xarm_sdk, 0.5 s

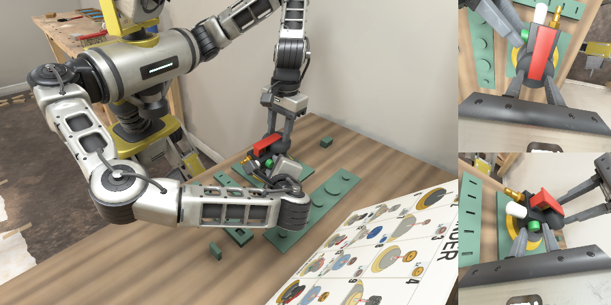R 429 63 864, -58 74 -35, 10 49 87, 31. L 395 137 914, 0 0 -100, -98 20 0, 42. Base. Camera 639 -371 1289, -50 60 -63, 78 63 -1
right.set_servo_cartesian([429.1, 63.0, 863.9, 112.2, -20.6, -150.2])
right.set_gripper_position(240)
left.set_servo_cartesian([395.1, 137.4, 914.4, -179.9, 0.0, -101.3])
left.set_gripper_position(324)
base.move(0.0, 0.0, 0.0)

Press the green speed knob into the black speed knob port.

right.set_servo_cartesian([445.7, 9.0, 909.9, 112.1, -20.7, -150.4])
left.set_servo_cartesian([397.3, 147.0, 945.0, -179.8, 0.0, -101.2])
left.set_gripper_position(323)
